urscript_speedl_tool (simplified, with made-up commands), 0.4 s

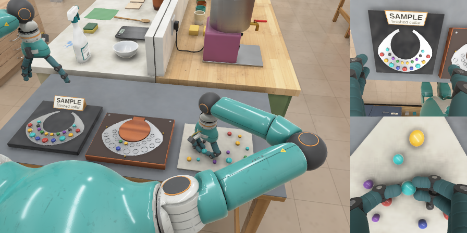R 110 750 629, 0 100 0, -69 0 73, 15, tips 0 -19 129, 12 13 131, -12 15 131. L -455 526 785, 0 100 0, 99 0 -15, 126, tips 0 75 145, 12 -74 147, -12 -74 147. Base. Camera 757, 0 67 74, 100 0 0

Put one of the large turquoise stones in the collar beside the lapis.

right: speedl(in_tool([0.035, 0.034, -0.071, 0.00, 0.00, 0.06]), a=5)
right: rq_move(230)
right: set_thumb([0.000, 0.002, 0.002])
right: set_index([0.000, -0.003, 0.001])
right: set_middle([0.000, -0.003, 0.000])
left: speedl(in_tool([0.000, 0.000, 0.000, 0.00, 0.00, 0.00]), a=5)
left: rq_move(0)
left: set_thumb([0.000, 0.000, 0.000])
left: set_index([0.000, 0.000, 0.000])
left: set_middle([0.000, 0.000, 0.000])
set_base([0.000, 0.000, 0.000])
